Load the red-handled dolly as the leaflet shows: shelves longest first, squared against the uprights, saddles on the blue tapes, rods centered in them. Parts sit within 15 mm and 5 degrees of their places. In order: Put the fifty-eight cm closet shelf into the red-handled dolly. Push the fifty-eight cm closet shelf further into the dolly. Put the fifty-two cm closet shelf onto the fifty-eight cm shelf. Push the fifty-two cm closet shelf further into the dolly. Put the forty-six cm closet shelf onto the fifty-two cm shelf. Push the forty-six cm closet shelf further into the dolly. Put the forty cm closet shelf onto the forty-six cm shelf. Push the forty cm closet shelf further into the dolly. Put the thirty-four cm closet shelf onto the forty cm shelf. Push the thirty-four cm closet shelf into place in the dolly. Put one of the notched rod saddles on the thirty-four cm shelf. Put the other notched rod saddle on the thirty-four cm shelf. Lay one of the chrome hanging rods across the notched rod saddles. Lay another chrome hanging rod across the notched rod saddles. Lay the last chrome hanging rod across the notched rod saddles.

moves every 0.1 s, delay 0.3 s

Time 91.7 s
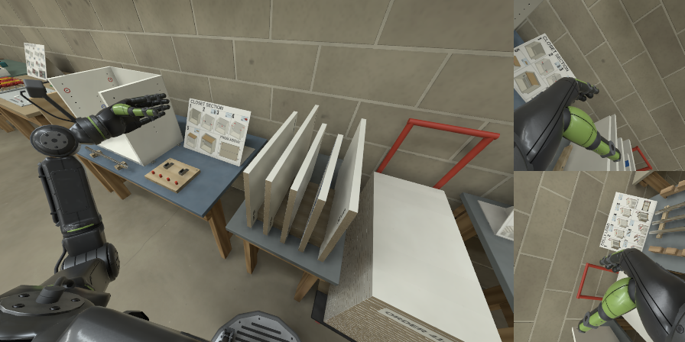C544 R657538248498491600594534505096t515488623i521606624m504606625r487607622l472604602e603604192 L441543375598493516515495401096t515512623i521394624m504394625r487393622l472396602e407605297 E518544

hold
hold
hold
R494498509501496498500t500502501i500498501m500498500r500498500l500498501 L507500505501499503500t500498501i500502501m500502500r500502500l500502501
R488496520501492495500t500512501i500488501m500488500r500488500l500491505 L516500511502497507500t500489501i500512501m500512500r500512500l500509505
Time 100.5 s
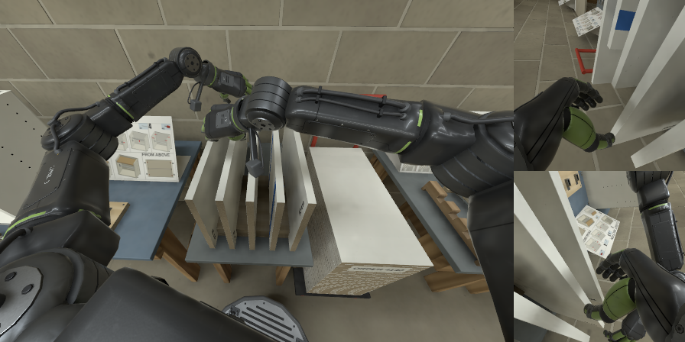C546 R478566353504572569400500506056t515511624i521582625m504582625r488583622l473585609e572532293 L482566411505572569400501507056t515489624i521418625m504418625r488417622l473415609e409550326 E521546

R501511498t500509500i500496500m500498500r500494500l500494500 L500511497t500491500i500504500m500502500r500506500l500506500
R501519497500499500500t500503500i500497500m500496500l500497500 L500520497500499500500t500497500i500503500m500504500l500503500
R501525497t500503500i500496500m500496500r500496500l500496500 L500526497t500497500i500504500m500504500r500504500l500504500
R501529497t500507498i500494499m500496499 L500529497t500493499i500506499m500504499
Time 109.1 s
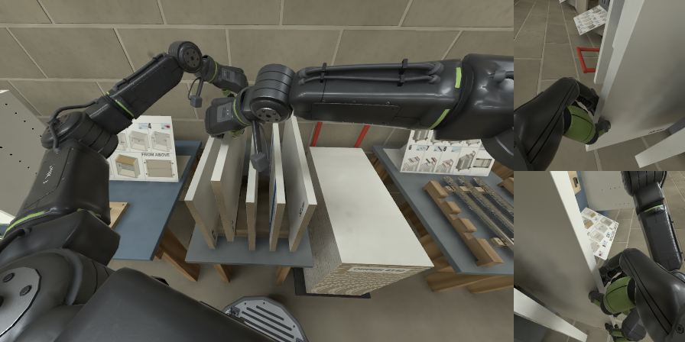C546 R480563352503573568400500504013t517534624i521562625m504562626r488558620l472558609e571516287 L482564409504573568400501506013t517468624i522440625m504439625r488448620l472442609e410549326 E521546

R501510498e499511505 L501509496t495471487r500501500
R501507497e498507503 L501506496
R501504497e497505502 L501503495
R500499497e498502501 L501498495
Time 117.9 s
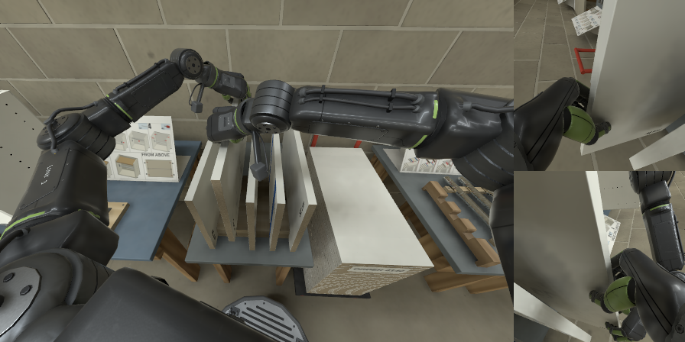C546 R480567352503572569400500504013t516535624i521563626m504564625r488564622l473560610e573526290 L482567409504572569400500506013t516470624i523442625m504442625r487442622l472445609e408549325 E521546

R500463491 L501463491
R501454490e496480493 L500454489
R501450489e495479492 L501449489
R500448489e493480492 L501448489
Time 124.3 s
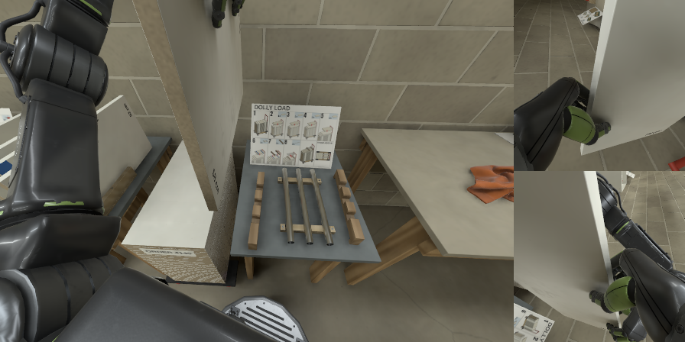C546 R479504342503572569400500505013t515535624i521563626m504564625r488564622l473560610e563493271 L482504399505572569400500506013t516470624i519442625m506442625r488442621l472445609e426518325 E521546

R499501497501500502500 L499501497501500501500
R497508499501501504500e502502502 L497508499501500503500
R494519502500501506500e504505504 L493518502501500506500t498468487i501514494r500505498
R489527504500500509500e506509508 L489527504501500509500
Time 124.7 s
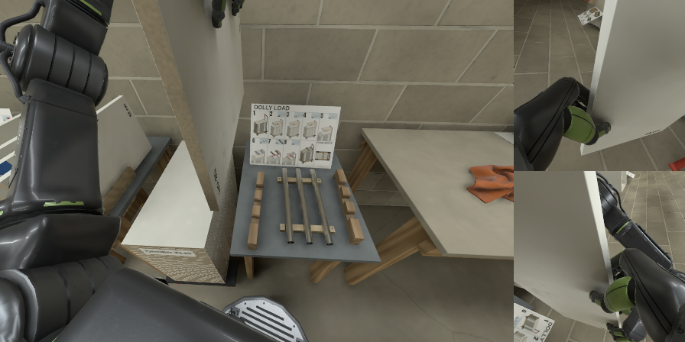C546 R479505342503572569400499505013t515535624i521563626m504564625r488564622l473560610e563493271 L482504399505572569400500506013t516470624i519442625m506442625r488442621l472445609e425518325 E521546

R486536507501500512500e506512511 L486536506500500511500
R484540508502501513500 L484540507500500512500t498469487i500516494
R484542508501501514500e502520517 L483541507501500512500
R484541508501501514500e501528523 L484541506501500512500
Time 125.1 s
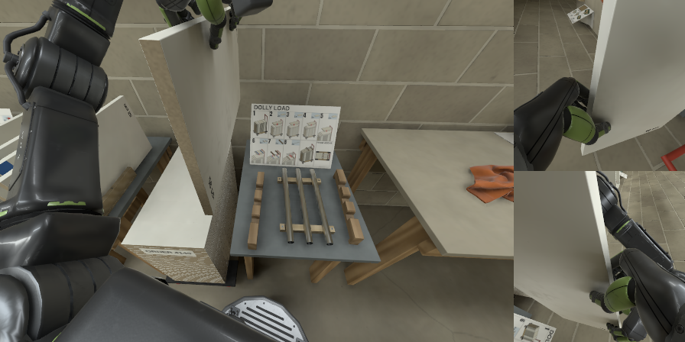C546 R475516345496572569401489505013t515535624i521562626m504564625r488564622l473560610e565496274 L477515402497572570401489507013t516470624i520442625m506442625r488442620l472445609e421524326 E521546

R485540508501501513500e499532524 L486539505501500512500
R486538507502500512500e500544529 L487537504501500512500
R485538507502500513500e502564534 L486537505501500513500t496469487i499518493m499512494
R484540509502501514500 L485540506501500513500
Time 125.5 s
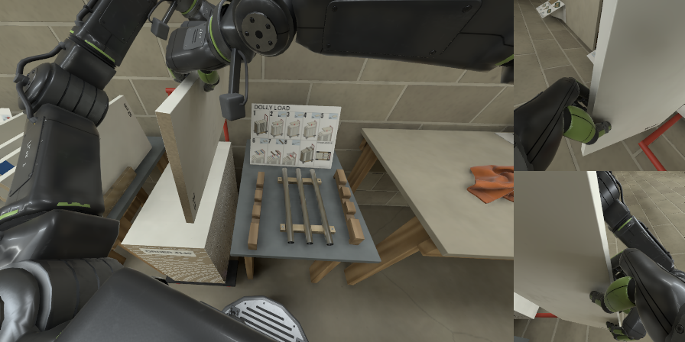C546 R467536349483570570404471506013t514534624i521562625m504564625r488565622l473560610e567506282 L470536407484570570404472507013t517470624i521441626m506442625r488443620l472445609e416532326 E521546

R484542510501501514500t506531486i500482493m499492497 L484542506501500513500
R484542510502501514500 L483542506501500514500
R484542509502501514500 L483542506501500514500
R485542508502501514500t507532485i498486494 L485541506501500513500e500512501
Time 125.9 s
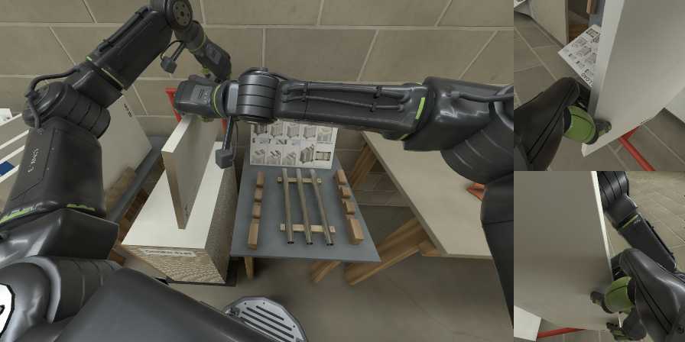C546 R460553353473566570410457505013t513534624i521561625m504564626r488567623l473560610e567528292 L463552410474566571410457506013t517469624i520441626m504443624r488445620l472445609e413537326 E521546

R487539507503500513500 L488538504501500512500e501511501
R491535505502500511500 L491535502501500510500t495469486i500520491m501512493r500500501e502512502
R499527503502501509500 L499528499500499509500e507510505
R506521500502501508500 L507522497500499508500t494470486e511507507
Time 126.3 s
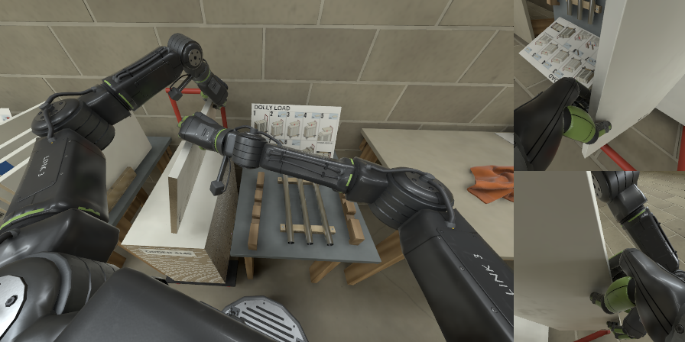C546 R452573357461559571419441505014t513533624i523560625m503565626r488568623l473560610e562563295 L455572415463559571419441506013t517469624i520440626m504443624r488446619l472445609e411543326 E521546

R514515499502501508500t509534485i498488495m500493497r500489496 L515516496501500507500e513504507
R518514498502500508500 L518514494501500508500
R516515498502500508500 L517514494501500509500
R511518499501501509500i499485494m501491496 L513517495501499509500
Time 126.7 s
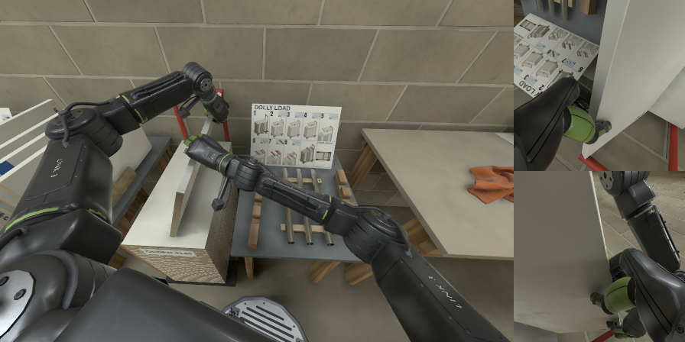C546 R451589359455554571427432505014t512533624i522559625m503565626r488569623l473560610e558585288 L454588417456554571426433506013t517469624i520439626m503443624r488446620l472445609e414548327 E521546

R505523500501501508500 L506521496500499508500t495471487i500520492r500502499
R501525501501500507500 L500523497500499507500
R497527500501500507500 L497525497501499507500
R496529499501501506500t507532485m501493497r500493498 L495527497501500507500
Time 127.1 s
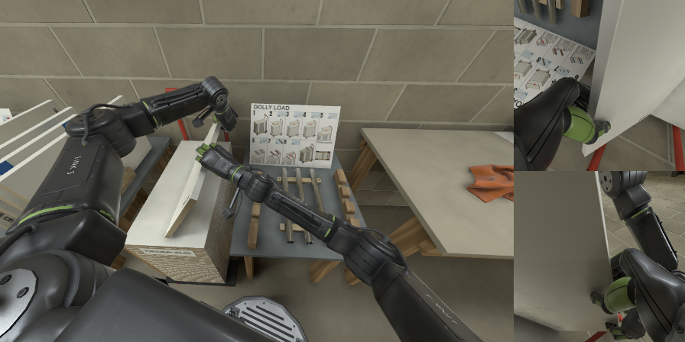C546 R456597359449547572436423504014t514534624i522561625m503565626r488567622l473560610e558600280 L460596417450548572435424505013t515468624i520439626m503441624r488444621l472445609e419550331 E521546

R494528499500501505500 L495526497500500505500
R494525499500501504500e481504494 L495522498500499504500
R494519499e486499499 L496515498t499473489m502516492r501508497
R496512499500501501500 L497508498501500501500
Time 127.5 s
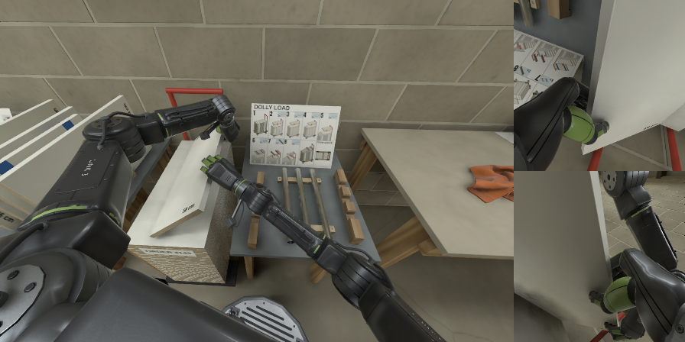C546 R455609359445541572443418503013t517534624i522561625m503563625r488564621l473560610e551608273 L458609417446543572442419505013t513467624i521439626m503440625r488440622l472445609e422556331 E521546

R498506498500500501500t503533485m500496499 L499502498501500501500
R499501498
Lt501474490i498519493m500516492r500510496
hold
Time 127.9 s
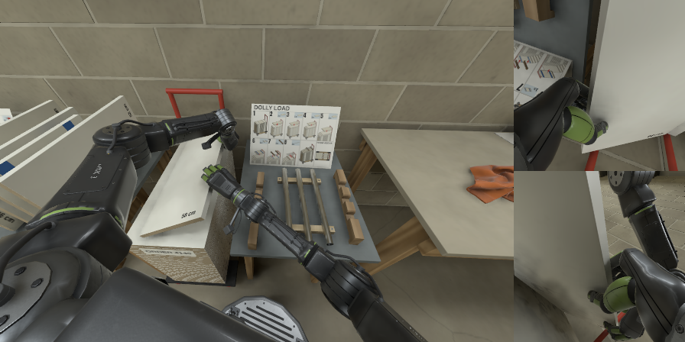C546 R453617360443539573446416503013t518534624i522561625m504562624r488562621l473560610e547609272 L456617417444541572445417505013t512467623i522440626m505439626r488438622l472445609e423559331 E521546

Rt502532485i498483494
L501496498500500499500
R499501499t501522492i499488496m500497499r500498499 Lt502474490r501511495
R499502499t501505499i501497500m500499500r500499500 L501497498
R500502498t501498500i501501500m500502500r500502500l500502500 L502498498
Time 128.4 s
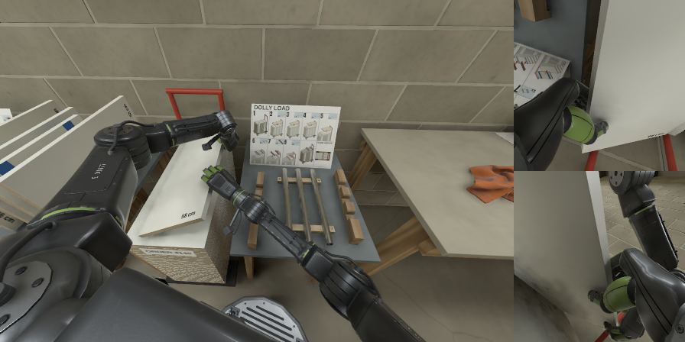C546 R453617360443539573446416503013t518534624i522562625m503563624r488562621l473560610e547609272 L456617417444540572446416505013t512467624i521440626m506439626r487438622l472445609e423559332 E521546

R501502497t501497500i501504500m500504500r500504500l500504500 L503498498t503474490r501510496
R504501494t500492500i500506500m500507500r500505500l500509500e507499502 L504499498
R515498488t499479499i500518499m500515500r500518500l500519500e521502499 L504501497501500500500
R526494482i499518500m501515501r500516501l501515500e534506493 L506504497
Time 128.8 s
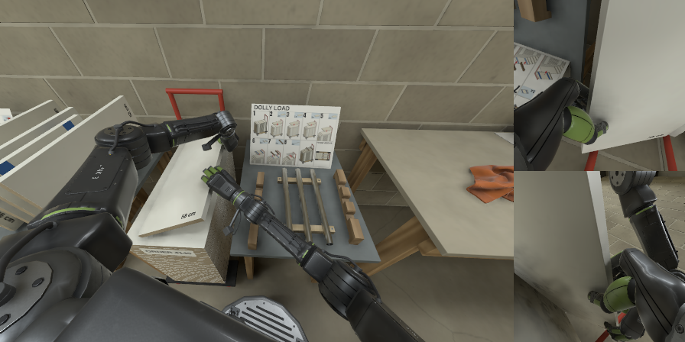C546 R453618359443539573446416503017t517532625i522564626m503564625r487563621l473561610e547609271 L457618417444541572446416505013t512467624i521440626m506439626r487438622l472445609e424559332 E521546

R534491475500500500500t498487500i499512500m501512501l500513499e542507487 L508511497500500501500t505474490i499518493r501511495
R537490469500499498500m501505500r500505500l500508499e545508481 L510519497500500502500
R535489464500499494500e544507477 L512529497501500502500
R532488461500500492500 L511535497501500503500
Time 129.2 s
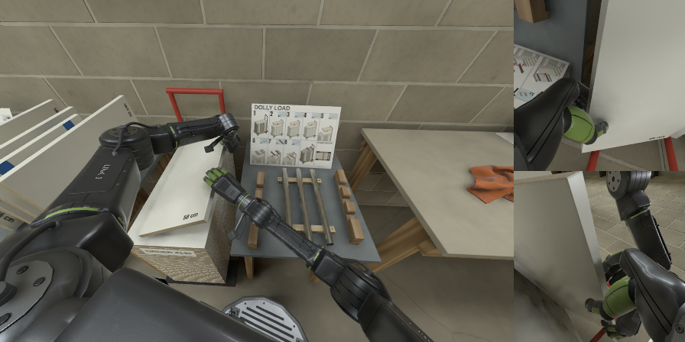C546 R461618354444539573446416503051t516513624i521581625m503579625r487580622l473578610e561611268 L458621417443540572446416505013t512467624i521440626m506439626r488437622l472445609e427561332 E521546

R531487460500500491500 L509536498501500503500t508475490i499517493m498517490
R529488462499500491500 L505532498501500502500
R524490469499500493500 L503526498t511475491r501515494
R517493479500499495500 L501519498500501500500
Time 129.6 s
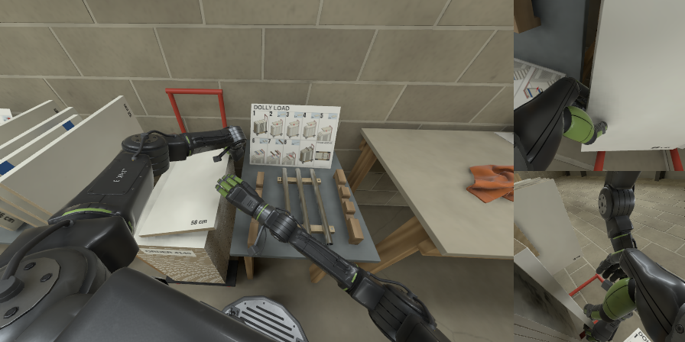C546 R474614341447544573440420503056t515511625i521582625m504582625r487582622l473585609e574614259 L462633417441537572451413505013t510467623i521440626m506438626r488434623l472445609e433567333 E521546

R508496489 L501513498t514476492i500515494m502519490r501516493
L500507499
R500499499500500500500 L500502499t516475491
hold
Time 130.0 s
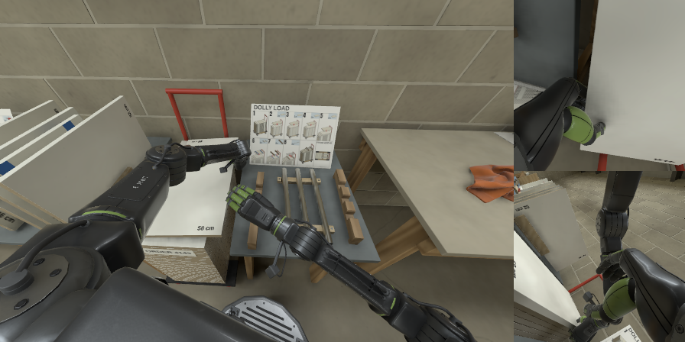C546 R485611328452550572431428504056t515511625i521582625m504582625r487582622l473585609e588613251 L464647417439534572456410505013t507467623i520441626m503437627r488431623l472445609e442575333 E521546

hold
Lt517474490
hold
hold
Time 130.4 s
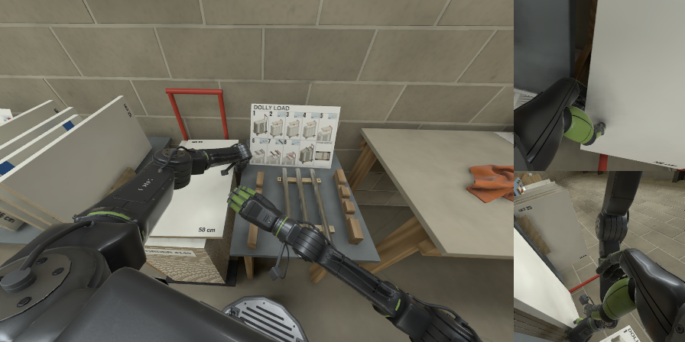C546 R485611328452550572431428504056t515511625i521582625m504582625r487582622l473585609e588613251 L464649417439533572456410504013t508467623i521441626m505437627r489431623l472445609e443576332 E521546

R500499499 L500496498500500497500
Lt518473490m500520489
R500499499 L500497498500501497500
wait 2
L500498498t513482495i499509497m501513495r500509497
Lt503496499i500502499m500503498r500503499
